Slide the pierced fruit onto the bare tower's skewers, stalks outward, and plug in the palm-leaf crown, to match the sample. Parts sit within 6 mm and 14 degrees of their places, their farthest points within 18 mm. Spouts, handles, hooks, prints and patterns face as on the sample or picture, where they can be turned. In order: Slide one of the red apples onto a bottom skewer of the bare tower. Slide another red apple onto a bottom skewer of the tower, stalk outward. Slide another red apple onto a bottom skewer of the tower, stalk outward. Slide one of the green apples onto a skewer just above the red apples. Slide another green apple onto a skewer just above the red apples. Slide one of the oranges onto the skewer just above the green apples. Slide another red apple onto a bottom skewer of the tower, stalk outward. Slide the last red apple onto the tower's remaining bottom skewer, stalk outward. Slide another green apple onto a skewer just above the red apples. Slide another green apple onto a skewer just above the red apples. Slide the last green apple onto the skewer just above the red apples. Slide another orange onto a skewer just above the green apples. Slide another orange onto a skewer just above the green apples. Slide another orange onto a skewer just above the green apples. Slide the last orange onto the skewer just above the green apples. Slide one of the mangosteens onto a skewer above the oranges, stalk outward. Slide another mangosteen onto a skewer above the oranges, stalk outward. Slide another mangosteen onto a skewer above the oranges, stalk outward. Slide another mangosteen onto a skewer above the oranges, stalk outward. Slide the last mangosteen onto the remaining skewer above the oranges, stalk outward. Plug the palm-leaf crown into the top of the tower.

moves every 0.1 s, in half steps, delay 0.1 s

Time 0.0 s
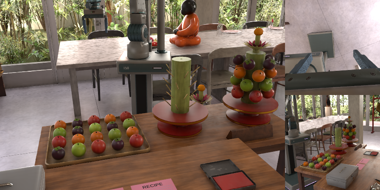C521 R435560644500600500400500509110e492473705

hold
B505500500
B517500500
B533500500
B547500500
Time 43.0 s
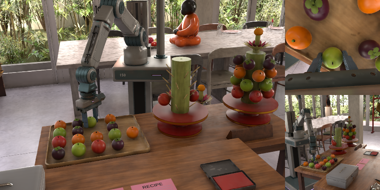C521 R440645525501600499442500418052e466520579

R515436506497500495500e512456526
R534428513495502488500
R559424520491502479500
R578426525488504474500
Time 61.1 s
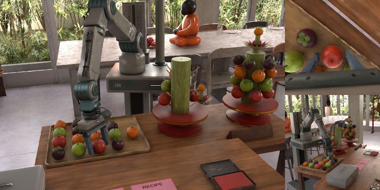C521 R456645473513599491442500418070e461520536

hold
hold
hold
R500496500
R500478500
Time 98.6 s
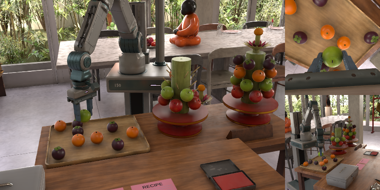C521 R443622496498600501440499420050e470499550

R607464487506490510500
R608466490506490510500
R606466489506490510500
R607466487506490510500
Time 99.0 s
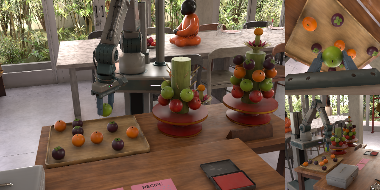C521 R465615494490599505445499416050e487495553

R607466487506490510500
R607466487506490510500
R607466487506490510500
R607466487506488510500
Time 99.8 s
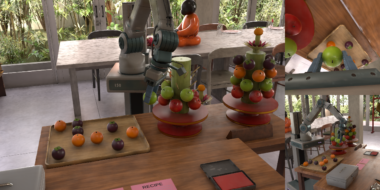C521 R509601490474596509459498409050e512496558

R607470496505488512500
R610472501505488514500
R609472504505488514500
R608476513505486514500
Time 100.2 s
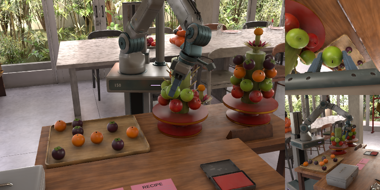C521 R531595489465593510467497406050e523500558

R606480520504486516500
R603484534504486518500
R599490547505486518500
R588496565505486518500
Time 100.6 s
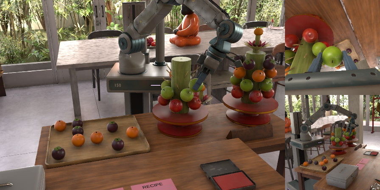C521 R552592495454588508477497403050e535507560

R574506580505486518500
R552514591505486518500e547506548
R531522593507486519500
R509526581506488516500
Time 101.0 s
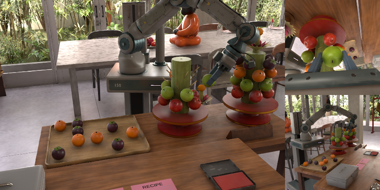C521 R566593511442581506487499401050e545510567

R493528562505490514500
R491518535
hold
hold
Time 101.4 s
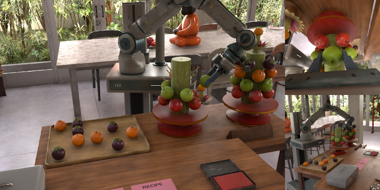C521 R565598522435576505493500400050e549509574

hold
hold
R488510499501500502500
R478520498
R471526500
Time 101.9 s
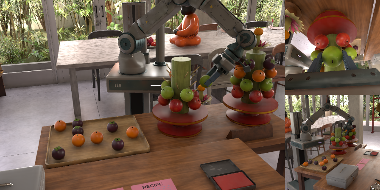C521 R565598522435576505493501400050e549509574

R470526502
R472526503
R471530500
R468530502
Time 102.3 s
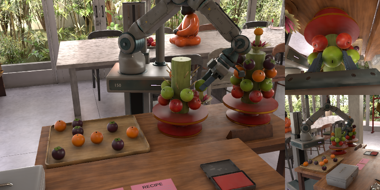C521 R560603522435576505493501400050e548509573

R472526503
R485514500
R498502499
hold
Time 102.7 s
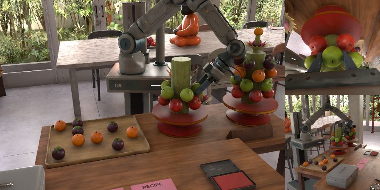C521 R556607523435576505493501400050e547509573

hold
R498500499500502500519
hold
R498500499500500500500
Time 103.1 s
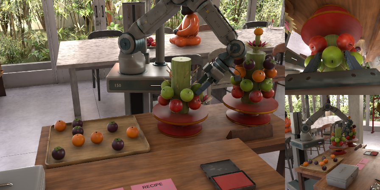C521 R556607523435576506492501400069e547509572

hold
R504498501
R517484498
R530466498
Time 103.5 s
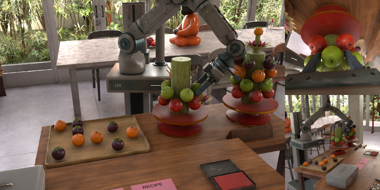C521 R556607522435575506492501400069e547509572

R534444497501496496500
R529428500505490491500
R517414507506480485500
R508414517505472483500
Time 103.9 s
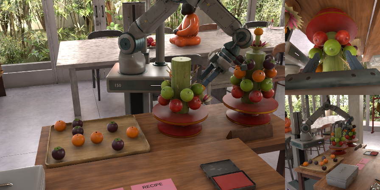C521 R563595522438578504497503400069e546506574

R506436533504466486500
R508470546501464488500
R509514552500462492500e478462550
R507546552498462491500
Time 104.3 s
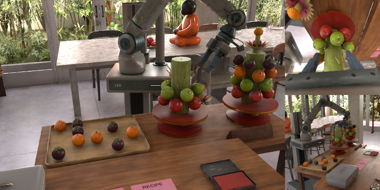C521 R565584529446584492521504402069e536494582

R504576545500464492500
R499590535500466492500
R492586521502470492500
R489570511502476494500
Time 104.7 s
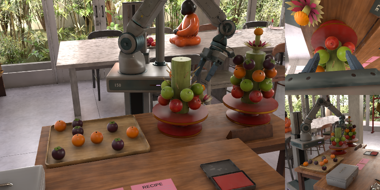C521 R565599538455587479545502411069e535491588

R491542502501486496500
hold
hold
hold
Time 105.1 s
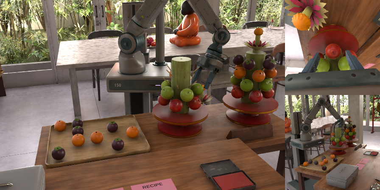C521 R563607538459588476553501415069e536492588

hold
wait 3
R495506497501500498460
R488514492499500498460
R482518489498500499467
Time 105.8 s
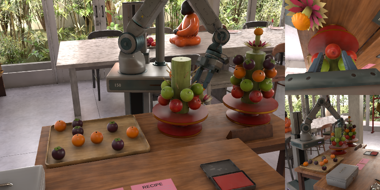C521 R563607538459588476552501415034e536492588

R484520490500500500500
R484520491
R484518491
R486514492
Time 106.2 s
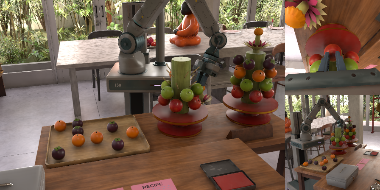C521 R560611536459588475553500415016e537493586

R488514492
R496504499
R507492504
R520476512
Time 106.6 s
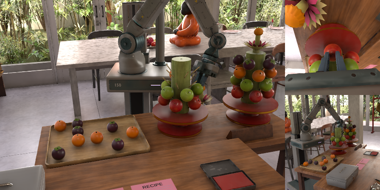C521 R559611536459588475553500415016e537493586

R528464518
R522474516
hold
R502498501
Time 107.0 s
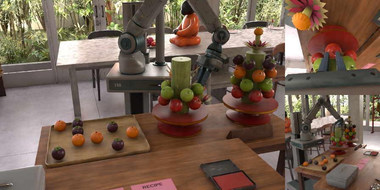C521 R563606538459588476552500415016e536491588

hold
hold
R489490518501502496540
R478480535502504492540
R463466554505504489540
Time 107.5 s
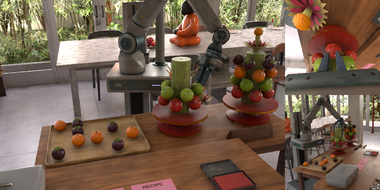C521 R563606539460588476552500415021e535490588

R454462564508506488515
R442456569508506486500
R429454570508508486500
R417456562508510486500
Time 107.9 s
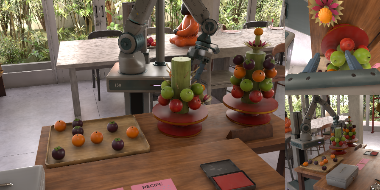C521 R554598551467592481549499413067e520481596

R407462552510512484500
R401472529510514484500
R395482507510516484500
R396496480510518486500
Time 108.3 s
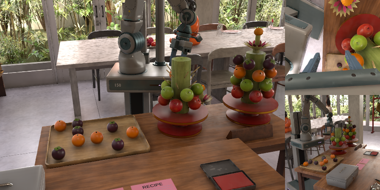C521 R536590561477596488542499409067e497474606

R402508457508518488500
R411520437506518491500
R420528427504518493500
R429534419502516494500
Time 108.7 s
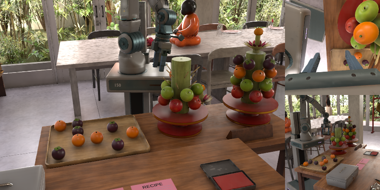C521 R516591554485599496530501405067e488473609

R436538414502516494500
R442544410500514494500
R446546407500514494500e548526407
R450550408499512496500e541534403
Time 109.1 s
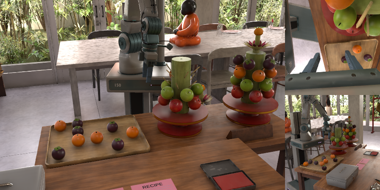C521 R503599536489599499519502402067e496475595

R457552406497510495500e528540398
R461558407498510493500
R464560410498510493500
R469568415500510494500
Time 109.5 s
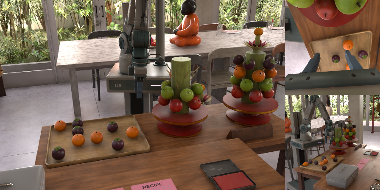C521 R494610518493600500512500401067e501483575

R475572423498508491500
R484572444498506491500
R491564464500506494500
R498540483
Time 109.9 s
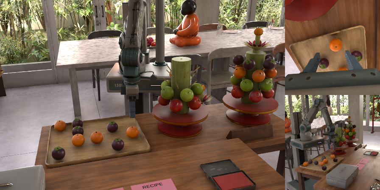C521 R488624502499600500505500400067e498494555

hold
hold
hold
hold
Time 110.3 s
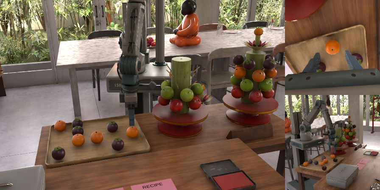C521 R488629500500600500504500400067e497498551

hold
hold
R499500502
hold
hold
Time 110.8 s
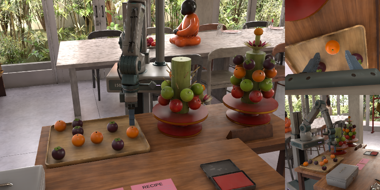C521 R488629501500600500504500400067e498498551

hold
R500526500
R500552500501500498500
R500566500
R498560499e497538464
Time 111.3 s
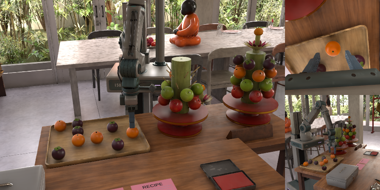C521 R488634501500600500504500400067e497501548

R500548500
R500538500
R500520500
hold
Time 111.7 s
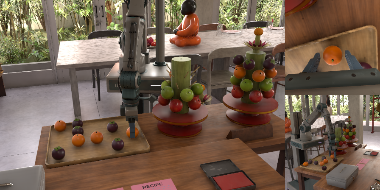C521 R488644501501600500504500400067e496507542

hold
R501500498498500499478
hold
hold
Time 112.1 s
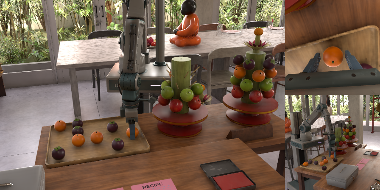C521 R488645501501600500504500400052e496508541

hold
R500496500
R500478500
R499458502
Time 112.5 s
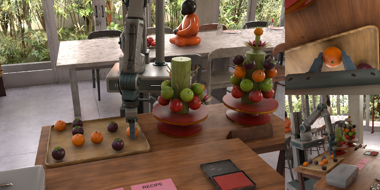C521 R488645501501600500504500400046e496508541

R502436509501498502500
R505424520
R511414536501496504500
R515410554503492505500
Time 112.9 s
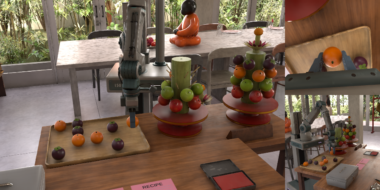C521 R489632503500600500505500400046e497500549

R523414566504490507500e531436593
R528418572504490509500
R533424577503488511500
R534426580501488511500
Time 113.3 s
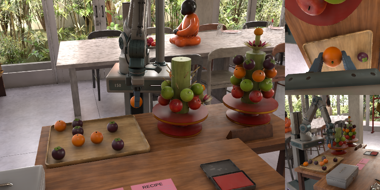C521 R493614516494600501512502401046e502487567

R539430579501488511500
R545434578501488513500
R549438578502486515500
R554442577500486515500
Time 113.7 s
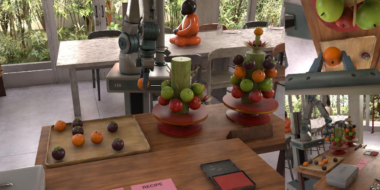C521 R502600532486599501520503402046e501478589

R559446574498486514500
R566450572498486516500
R573454567497486518500
R581458561495484519500
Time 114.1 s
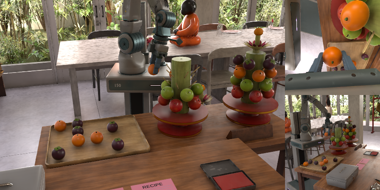C521 R514589547475597497530505405046e493474604

R588466549492484521500
R595472538490486522500
R603482517487486524500
R606488500485486523500
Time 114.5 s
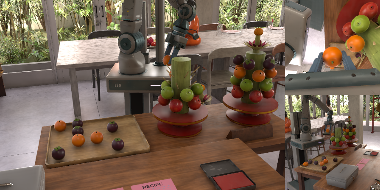C521 R532583557462592488539504408046e497474606

R602498474485486525500e614530475
R596504451485486525500
R584510434483488524500
R568512423484490522500
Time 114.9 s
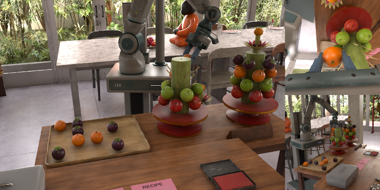C521 R553583551448582474548502412046e518479602

R545514425487490519500
R528514435490490516500
R511510459494494509500
hold
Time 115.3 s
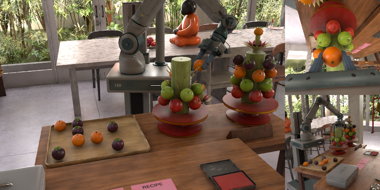C521 R561586538440572464553501415046e535489596

hold
hold
hold
R489510495500500500496
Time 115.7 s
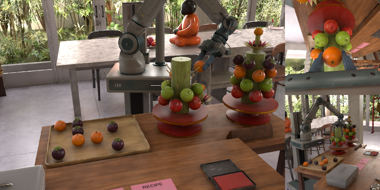C521 R562586537440571463553501415046e536490595

R478520490
R473526484
R475526485
R477526485
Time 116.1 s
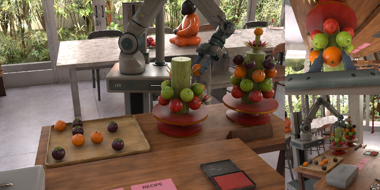C521 R558590535440572463553501415046e536490594

R475528487
R473528484
R476526487502502501506
R487512494
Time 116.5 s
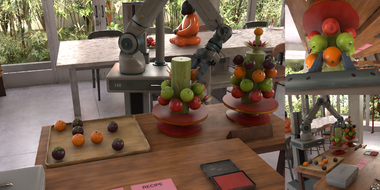C521 R554595532440571463553501415045e537491592

R498500499
R498500499500500500500
hold
hold
R498500499500500500522
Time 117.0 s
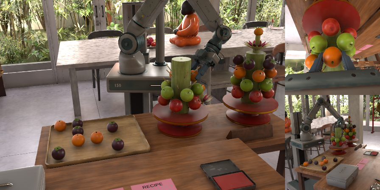C521 R554595532440572464553501415045e537491591

hold
hold
hold
R501496502
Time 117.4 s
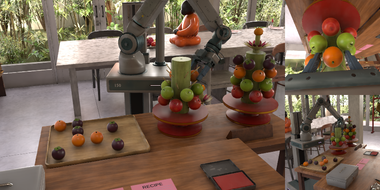C521 R553595532440572464553501415067e537491591

R514482510
R526464517
R530440520499502496500
R519420515500506492500
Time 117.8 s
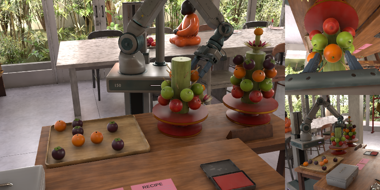C521 R557590534440572464553501415067e536490593

R491406502500510485500
R462406488499514479500
R435418474500518475500
R416436465501520473500
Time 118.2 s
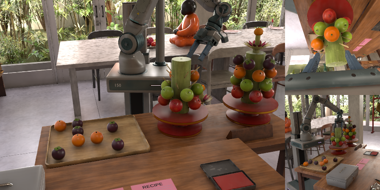C521 R556574534445577467547496412067e524483596

R405462460503522472500
R399484458503524472500
R398504456503522474500
R398522456504522476500
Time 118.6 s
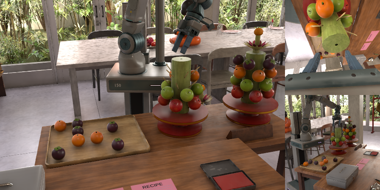C521 R535565525459588477530489405067e507476599

R399536458504522476500
R403546459504522476500
R407552462504520478500
R409556463504520478500e500506471
